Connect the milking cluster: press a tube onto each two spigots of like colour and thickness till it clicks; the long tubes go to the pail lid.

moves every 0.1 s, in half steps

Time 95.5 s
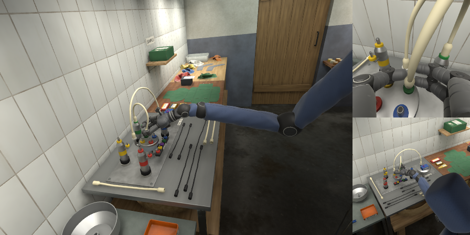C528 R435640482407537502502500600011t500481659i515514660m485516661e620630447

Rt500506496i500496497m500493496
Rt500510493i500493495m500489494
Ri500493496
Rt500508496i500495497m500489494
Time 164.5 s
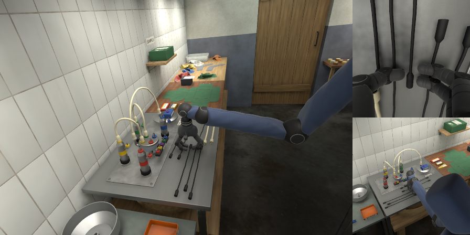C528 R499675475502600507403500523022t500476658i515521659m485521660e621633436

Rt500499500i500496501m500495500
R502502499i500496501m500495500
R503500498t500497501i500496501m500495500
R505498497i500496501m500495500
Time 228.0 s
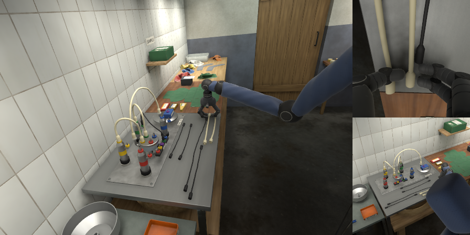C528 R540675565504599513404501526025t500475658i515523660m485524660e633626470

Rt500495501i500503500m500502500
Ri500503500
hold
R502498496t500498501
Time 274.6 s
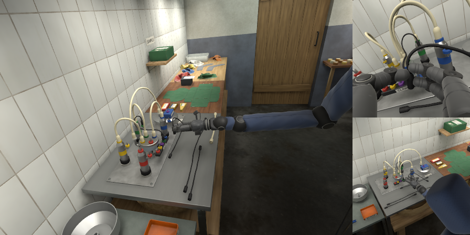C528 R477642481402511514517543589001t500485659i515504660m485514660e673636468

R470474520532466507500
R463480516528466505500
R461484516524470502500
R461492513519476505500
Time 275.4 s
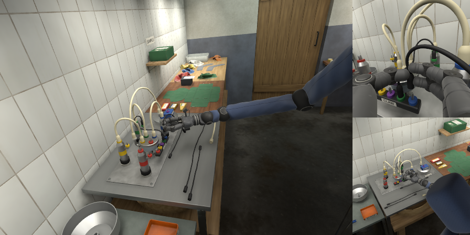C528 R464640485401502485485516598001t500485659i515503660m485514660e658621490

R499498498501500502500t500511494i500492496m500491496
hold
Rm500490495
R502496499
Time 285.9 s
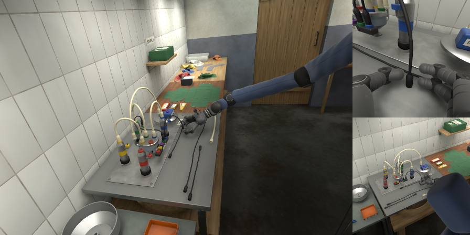C528 R491670521412546489486496599027t500474658i515524660m485524660e672598516

hold
Ri500495500m500495500
Rt500503500i500495500m500495500
Ri500495500m500495500
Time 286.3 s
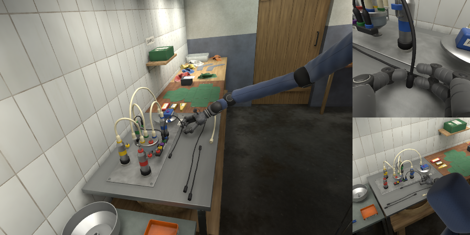C528 R491670521412546489486496599014t500481659i515518660m485517660e671598516

Rt500503500i500495500m500495500
Rt500503500i500495500m500495500
Rt500498500i500495500m500501500
Ri500495500
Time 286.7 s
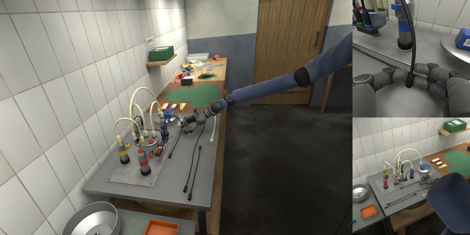C528 R491670521412546489486496599011t500481659i515512660m485515661e671598516

Ri500495500
Ri500495500
Ri500495500
Ri500495500
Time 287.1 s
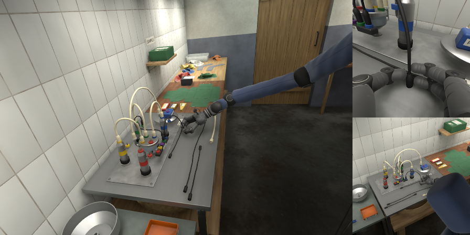C528 R491670521412546489486496599010t500479659i515507661m485516660e671598516

Rt500504499i500499499m500498499
Rt500510496i500495496m500493497
Rt500513494i500493495m500490496
Rt500509496i500494497m500492497
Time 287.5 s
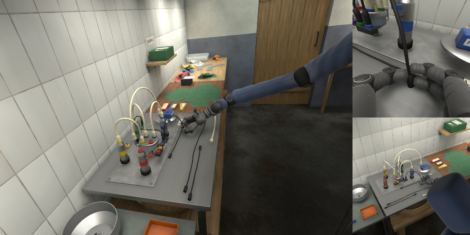C528 R491670521412546489486496599005t500483658i515505659m485515660e671598516

Rt500509496i500494497
Rm500492496
Rt500510495i500493497m500491496
hold
R501496497i500493496
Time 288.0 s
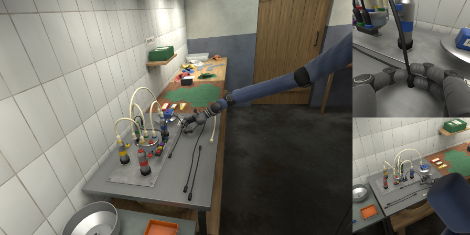C528 R491670521412546489486496599004t500483659i515505660m485515660e671598516

Ri500492496m500490496
Rt500511494
hold
Ri500492495m500489495
Rt500512493
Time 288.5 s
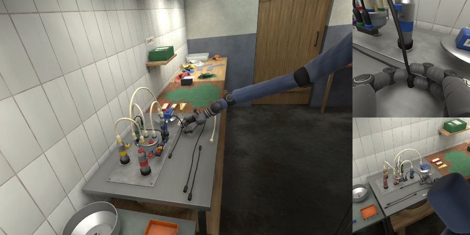C528 R490670521412546489486496599004t500483659i515504659m485515660e671598516

R501490497501502502500t500516491i500489493m500486493
R500472496499506505500t500518489i500487492m500484492
R494452490499510510500
R488438484499516514500t500518489i500487492m500483491
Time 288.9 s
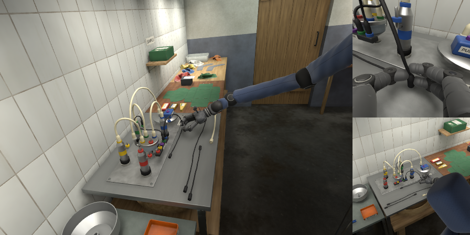C528 R490665520410543493490496599002t500484658i515503659m485515660e673600514

R481428479498520517500i500487492e508534470
R474420475496524518500t500519487i500486491m500482490e502540462
R467414475496526518500t500520487i500485491m500481490e491542459
R467412475495526515500i500485490e481542458
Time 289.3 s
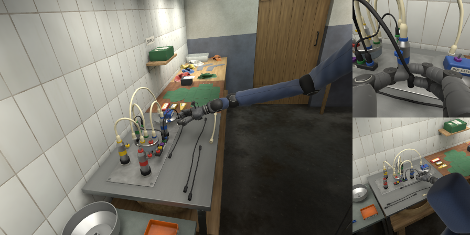C528 R483647516405531509509499600002t500485658i515502659m485515660e675608507

R466412476495524512500t500521487e472536463
R467418478493520508500e463528468
R467430478491516505500m500480490e459522473
R465442479490514503500e454514476
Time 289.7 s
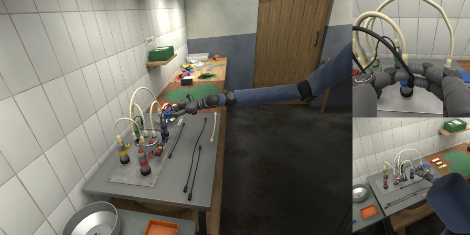C528 R475632512406528520523505597001t500485658i515502658m485515660e669613501

R466456480491510500500e452510481
R470476487493508499500
R475492493495504499500
R488496495496502500500
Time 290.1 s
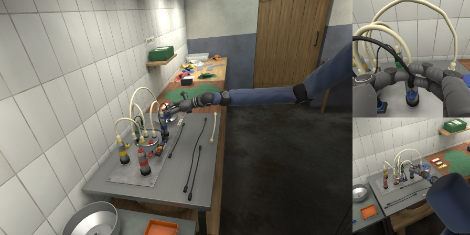C528 R468628510407530523527510596001t500485658i515502658m485515660e660616497

hold
R503496498500500500500
R503494498
R503496498502500499500
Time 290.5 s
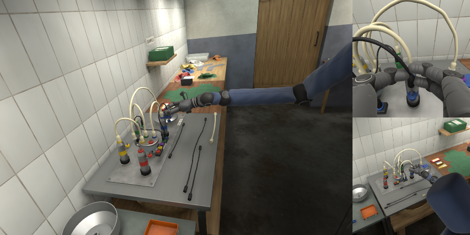C528 R469628509407530523527511596001t500485658i515502658m485515660e660616496

R503500498504498500500
R503504498506498499500
R505506497506498499500
R505504497506498499500
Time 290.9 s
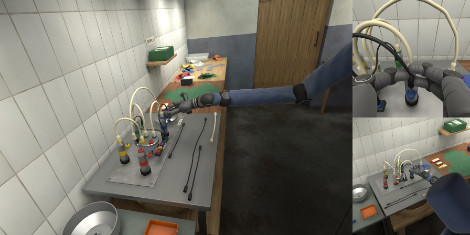C528 R469630509407530523526507596001t500485658i515502658m485515660e660615497

R503504498
R502506496
R502508496
R503506498
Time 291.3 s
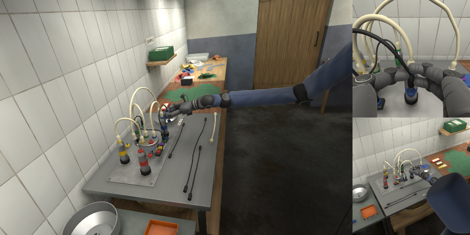C528 R469632509407530523526506596001t500485658i515502658m485515660e660616497

R502504499
R503506498
R503506498e497496502
R503508498
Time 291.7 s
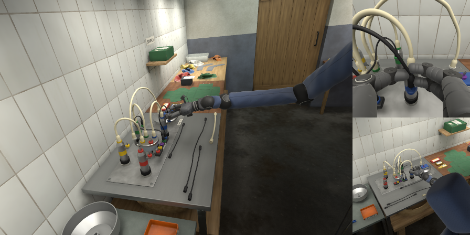C528 R469633509407530523526506596001t500485658i515502658m485515660e661616497

R502508499
R502512499
R502514499502500499500
R502516499
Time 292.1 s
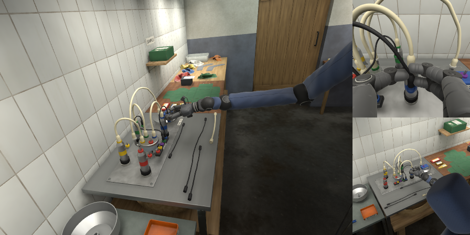C528 R469635509407530523526505596001t500485658i515502658m485515660e660616496

R502514499
R503518498
R502520499
R502524499
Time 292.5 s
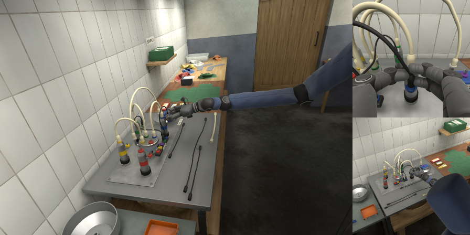C528 R469636509407530523526505596001t500485658i515502658m485515660e660616496

R502528499
R502528499
R503526498
R503530498
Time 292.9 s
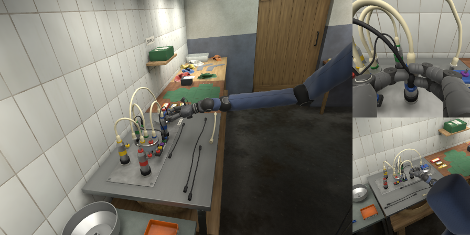C528 R469637509407530523526505596001t500485658i515502658m485515660e660617495

R503534498
R504538500
R504542500
R500500500500500500500
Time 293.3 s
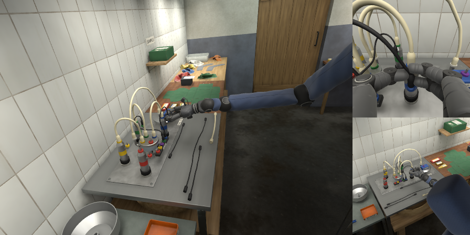C528 R469637509407530523526505596001t500485658i515502658m485515660e660617495

R502500499
hold
hold
hold
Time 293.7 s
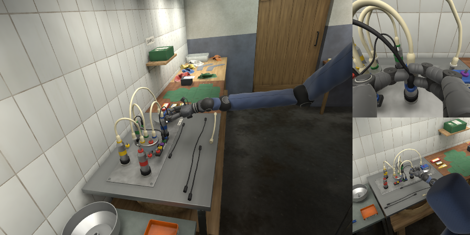C528 R469637509408530523526506596001t500485658i515502658m485515660e660617495

hold
R503496498
R503492498
R503490498
hold
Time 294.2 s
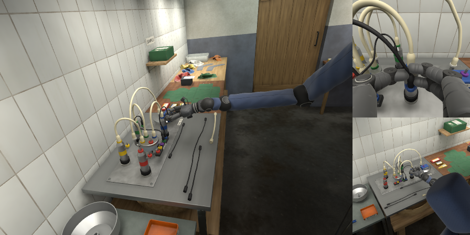C528 R469636509407530523526505596001t500485658i515502658m485515660e661617495

hold
Rt500518488i500489492m500482490
Rt500508494i500501497m500492495
Rt500495499i500515501m500503499
Rt500491501i500519502m500507500
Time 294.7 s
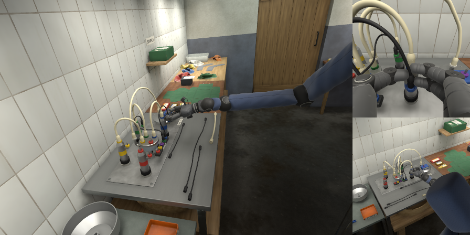C528 R469636509407530523526505596004t500484658i515505659m485516660e661617495

Rt500490501i500518501m500508500
Rt500494501i500509501
R503500498t500498500m500502500
hold
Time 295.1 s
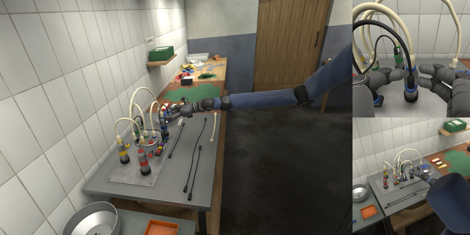C528 R469636509407529523526505596026t500475658i515523660m485523660e661617495

Rt500501500i500499500
hold
R505494497
R510492497
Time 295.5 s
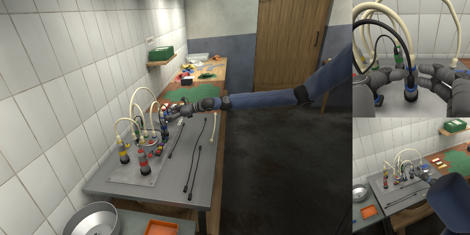C528 R469635509407530523526505596024t500476658i515523660m485523660e661617495

R513490495e505492509
R517486493e510492510
R523482492
R528480493
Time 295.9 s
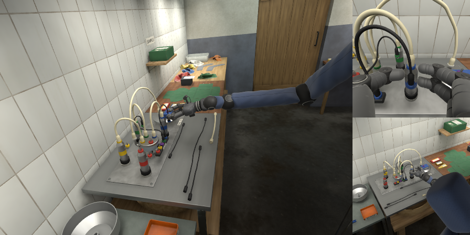C528 R473633508407530523526505596024t500476658i515522660m485523660e664616496

R528476493502496499500
R524476493503488501500
R520468498503478501500
R519464505504470500500e522442563
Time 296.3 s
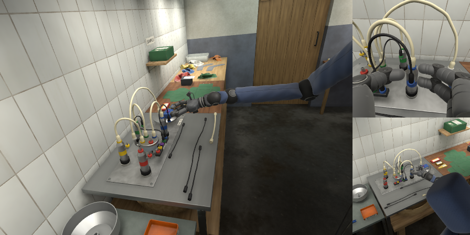C528 R478628507405529514516504599024t500476658i515522660m485523660e670613502

R518456511506464499500e515426574
R514458513506460499500e507418577
R511462519508458498500
R507470521510456497500
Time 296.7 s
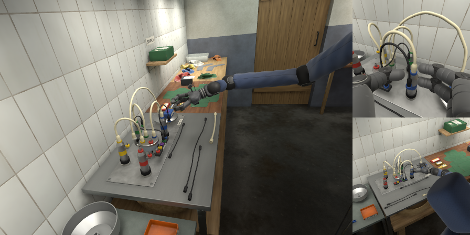C528 R480621511405530489488498599024t500476658i515522660m485523660e672597517

R508478526510456494500
R510486529511456491500
R511496531512458489500m500499500
R514504533514460488500
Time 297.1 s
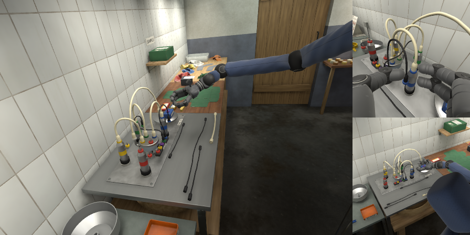C528 R482620516415537464458492590024t500476658i515522660m485523660e666578529

R517510534514462488500
R519514533513466486500e433408531
R520516530513470486500e427412525
R520516528513476486500e436432513
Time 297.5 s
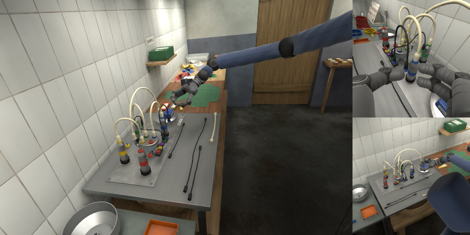C528 R485625523429548449437489577024t500476658i515522660m485522660e654559536

R520518523513480486500e438460501
R521520520511480487500e437482490
R520518519512482489500e438490487
R520518519511484487500e436490484
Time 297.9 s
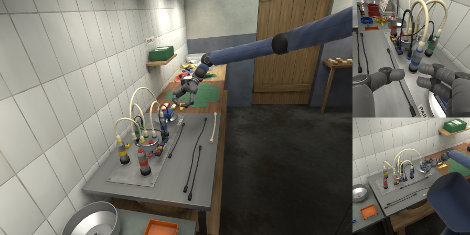C528 R489630528440558444427489567024t500476658i515522660m485522660e645553536

R522518518511484487500e431494480
R523520517511484487500
R526522513513484486500
R528522516515484487500
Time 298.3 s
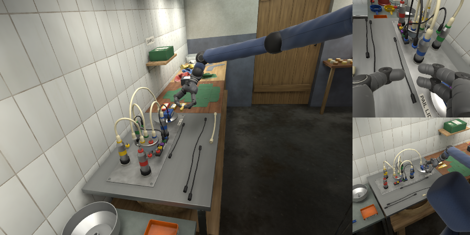C528 R494635532453567443418491557024t500476658i515522660m485522660e634550533

R531526519517484486500
R536530519518484483500
R540534521520482482500
R548540523525482479500e432478477
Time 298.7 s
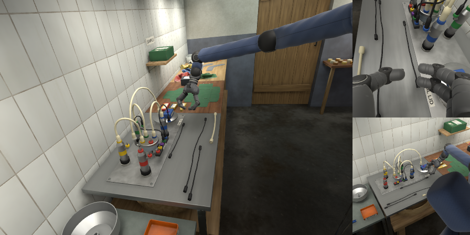C528 R501643538468579448411494545024t500476658i515522660m485522660e624546530

R555544524530482476500e445468485
R561542527533482477500e465468490
R564542528536484477500e483482494
R566542527537488479500
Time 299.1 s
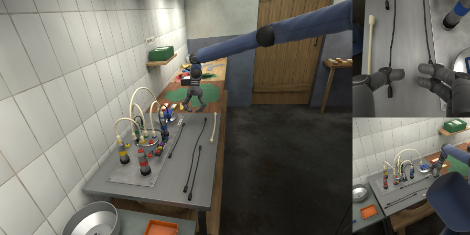C528 R513653545487593465406499534024t500476658i515522660m485522660e621539531

R565542521536490482500
R564538519535492485500
R559534515533496488500
R554528513528498493500
